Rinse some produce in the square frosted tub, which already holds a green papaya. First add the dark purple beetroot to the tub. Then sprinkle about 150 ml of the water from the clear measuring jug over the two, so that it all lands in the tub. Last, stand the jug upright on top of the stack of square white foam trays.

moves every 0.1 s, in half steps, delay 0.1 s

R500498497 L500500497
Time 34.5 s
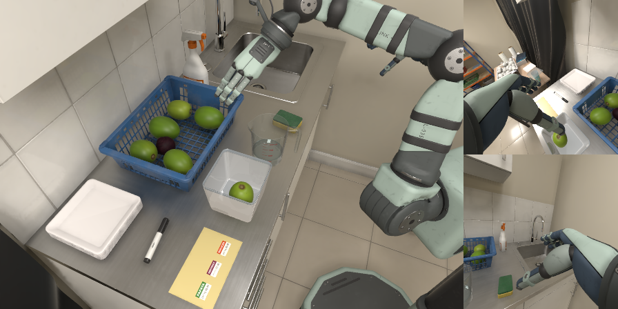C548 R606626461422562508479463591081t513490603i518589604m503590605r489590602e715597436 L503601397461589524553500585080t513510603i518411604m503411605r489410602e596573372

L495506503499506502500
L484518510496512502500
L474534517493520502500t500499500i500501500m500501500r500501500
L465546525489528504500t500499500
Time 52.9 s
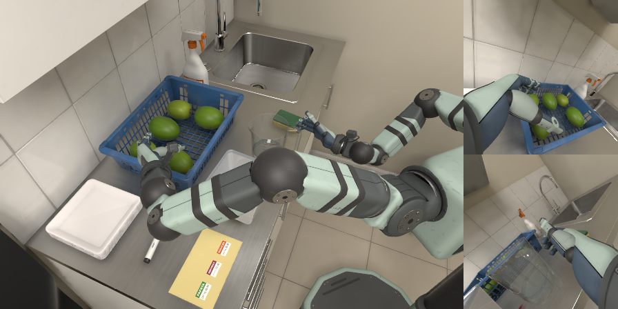C548 R554680442400500490490500600000t554581567i520568588m504571593r489566589e655661451 L461643395538534586592500460080t512510603i518412605m503411606r489410602e522603336

R484502482 L506496499
R489500478
R490498477
R491498480
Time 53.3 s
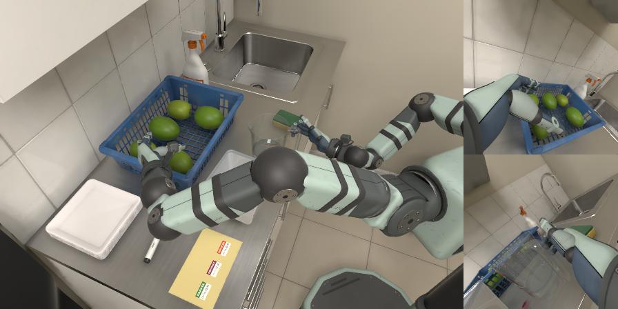C548 R550681438400500491491500600000t554581567i520568588m504571593r489566589e650662449 L461643395538534586592500460080t512510603i518412605m503411606r489410602e523602336

R489498478
R492498478
R497498485
hold
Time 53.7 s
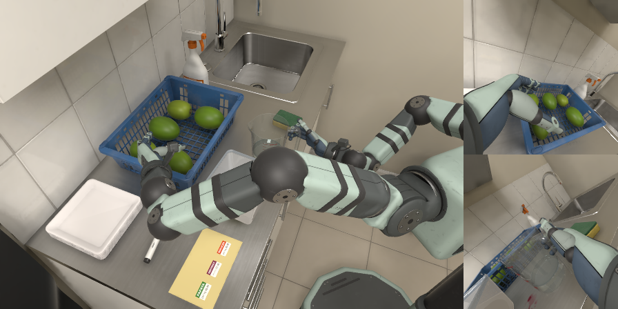C548 R547681434400500490490500600000t554581567i520568588m504571593r489566589e647663446 L461643395538534586592500460080t512510603i518412605m503411606r489410602e523602336

hold
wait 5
Ri500492496m500491496r501491496
Ri499489494m500488494r501488494
Ri499489494m500488493r501489493
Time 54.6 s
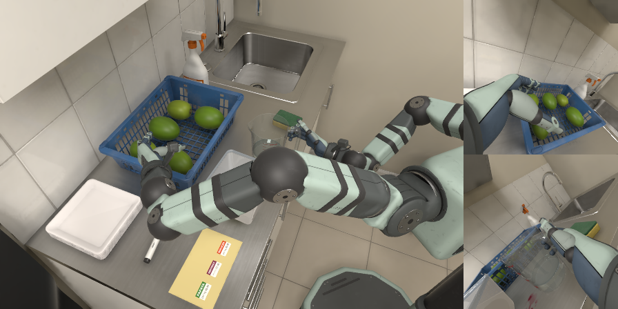C548 R547681434400500491491500600000t554581567i520566587m504569592r489564588e646663446 L461643395538534586592500460080t512510603i518412605m503411606r489410602e523602336

Ri500491493m500490492r500491492
Ri500492492m500491491r500492491
Ri500493492m500492491r500493491
Ri500494492m500494491r500494491
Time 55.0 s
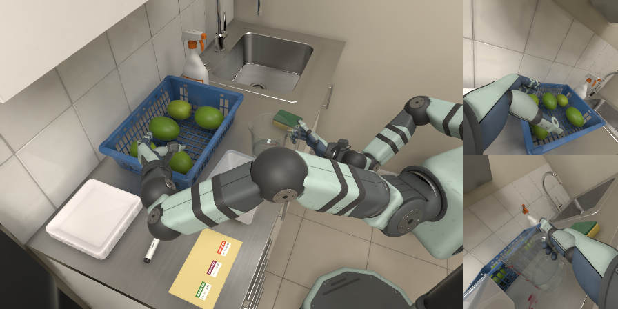C548 R547681434400500491491500600000t554581567i519552578m504553582r490550577e646663446 L461643395538534586592500460080t512510603i518412605m503411606r489410602e523602336

Ri500498497m501494490r500497496
Ri500501502m501494490r500501502
Ri500501501m500495492r500501501
Ri500499499m500500499r500499499
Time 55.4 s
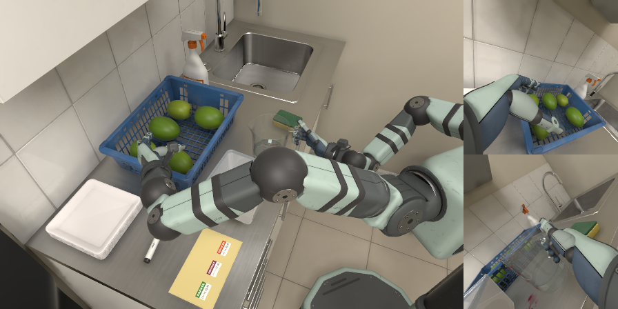C548 R547681434400500491491500600000t554581567i519548572m505546570r490545571e646663446 L461643395538534586592500460080t512510603i518412605m503411606r489410602e523602336

Rt499501500m500500499r500499498
Rt498501500i500498498m500500498r500499498
Rt499500500i500498497r500499497
R502492504i500498497m500499497
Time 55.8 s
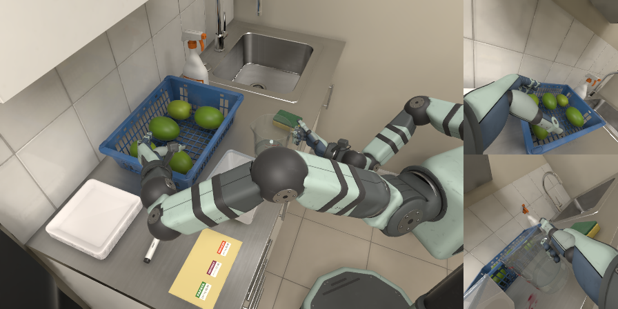C548 R547681434400500490490500600000t553581567i519547571m505544567r490544570e646663446 L461643395538534586592500460080t512510603i518412605m503411606r489410602e523602336

R497478513t499500500i500498497r500499497
R494464521t497501499i500498497m500499497r500499497
R491460524i500499497m500499497
R491456524t496502499i500499497m500499497r500499497
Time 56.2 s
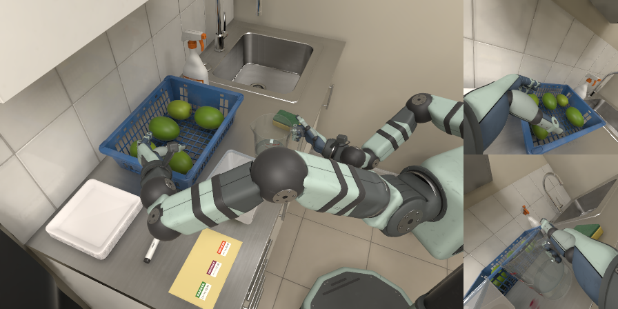C548 R546678437400500491491500600000t551582567i519544568m505543563r490543566e648661448 L461643395538534586592500460080t512510603i518412605m503411606r489410602e523602336

R491454524500502503500t496502499i500499497m500500497
R490446523502504507500i500499497m500500497r500499497
R489438524504506508500i500499497m500500497
R486430524504508511500i500499497m500500497r500499497e491488498
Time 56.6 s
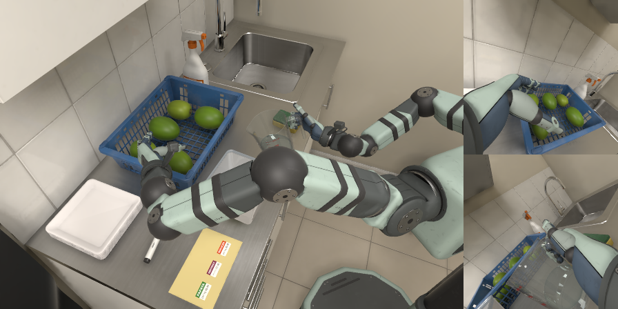C548 R543669442400498492492499600000t547584566i519543565m505542560r490542563e650657450 L461643395538534586592500460080t512510603i518412605m503411606r489410602e523602336

R487430526503510512500t499500500i500499497m500500497
R487430526503510512500i500499497m500500497r500499497
R487430526504510514500i500499497m500500497
R485432522506508512500r500500498
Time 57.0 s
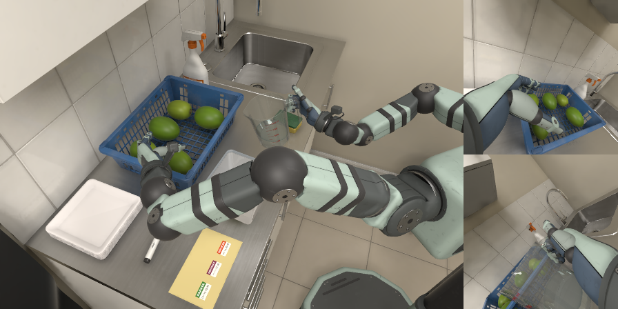C548 R540655448400491498499496600000t546584565i519541562m505542556r490541560e648654450 L461643395538534586592500460080t512510603i518412605m503411606r489410602e523602336

R482430519507506511500i500499497m500500497r500500498
R477430513511502506500r500500498
R469436501516494500500i500500497m500500497r500500498
R463444489520486491500i500500497r500500498
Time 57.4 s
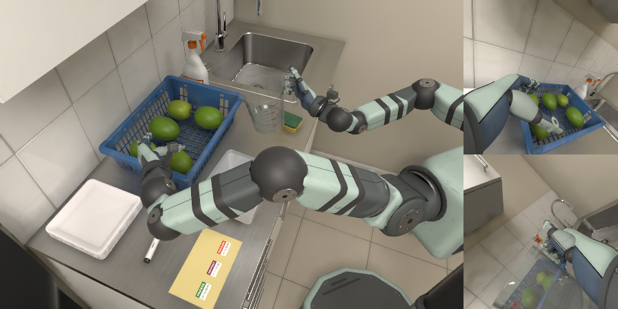C548 R535641452401484501503491600000t545584565i519540560m505541554r490541557e645649449 L461643395538534586592500460080t512510603i518412605m503411606r489410602e523602336

R462456477524482486500m500501497r500500498
R464466471525478481500i500500497m500501497r500500498
R465474467525476481500i500500497r500500498
R468480467523478480500i500500497m500501497r500500498e487476494
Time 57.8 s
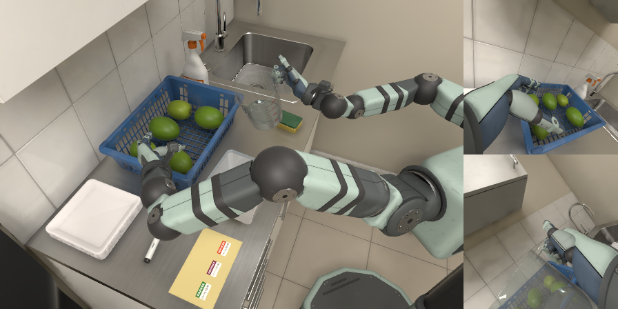C548 R526632448401494488490475596000t545584565i519539558m505540552r490541555e643644448 L461643395538534586592500460080t512510603i518412605m503411606r489410602e523602336

R467482464525478479500i500500497r500500498e485476490
R466482465523478477500m500501497r500500498
R466480465523476480500i500500497r500500498
R472482468521478481500m500501497r500500498
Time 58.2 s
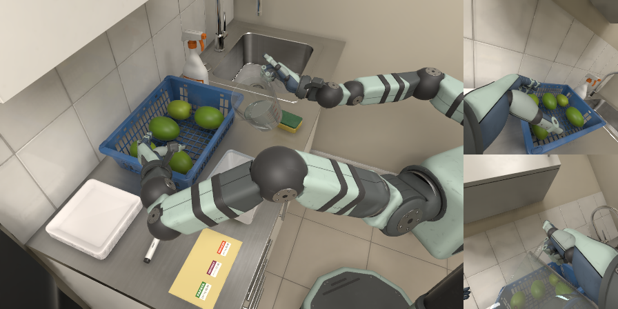C548 R518629441405513473470462588000t545584565i519538556m505539551r490541552e640638446 L461643395538534586592500460080t512510603i518412605m503411606r489410602e523602336

R480486474517484485500i500500497r500500498
R490490484510490490500m500501497r500500498
R496494492t501500500i500500497
Rt504499501r500500498
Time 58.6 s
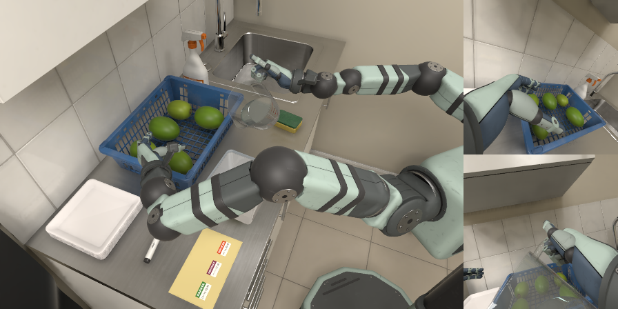C548 R513627436411526464456456578000t545584565i519537554m505538549r490540551e637632443 L461643395538534586592500460080t512510603i518412605m503411606r489410602e523602336

R504496498500500497500t506498501m500501497
Rt507497501i500500497r500500498
hold
R505496497m500501497r500501498
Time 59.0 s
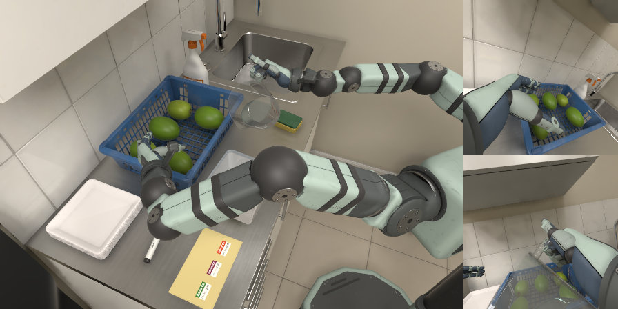C548 R512627436411528464455457578000t552582566i518537553m504537548r490539549e637631442 L461643395538534586592500460080t512510603i518412605m503411606r489410602e523602336

Ri501500497
R505498497504500498500r499501498
R503500492510502497500
R504506485518504494500r500501498
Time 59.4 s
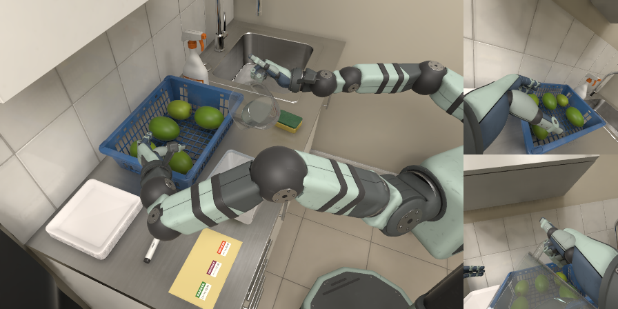C548 R512627435411528464454456577000t554581567i519536552m504537548r490539548e637631442 L461643395538534586592500460080t512510603i518412605m503411606r489410602e523602336

R502516478525504491500i500501497r500501498
R500522474527504491500
R496524473529504490500r500501498
R494520475526504487500r500501498
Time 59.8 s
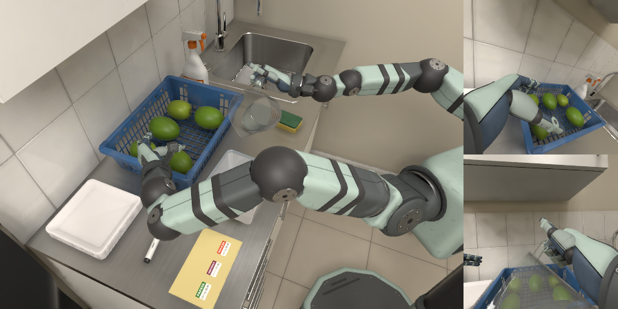C548 R512631432412538472454446571000t554581567i519536552m504537548r490538548e636628441 L461643395538534586592500460080t512510603i518412605m503411606r489410602e523602336

R493512474525502484500m500502497
R493500477523500487500r500501498
R495492481519500489500
R499490489512500492500r500501498
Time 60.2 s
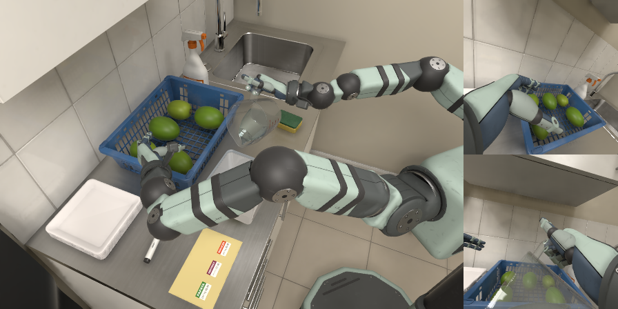C548 R509635428415549481450439561000t554581567i519536552m504537548r490538547e632624437 L461643395538534586592500460080t512510603i518412605m503411606r489410602e523602336

R502490491507500495500r500501498
R504494495505500497500
R504494498r500501498
R504494498
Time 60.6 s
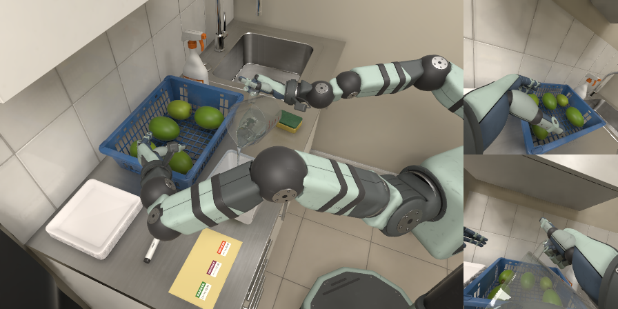C548 R509634426417554484448437558000t554581567i519536552m504537547r490537546e631622434 L461643395538534586592500460080t512510603i518412605m503411606r489410602e523602336

R502494497501500498500r500501498
hold
R505496497502500497500
R505496497r500501498
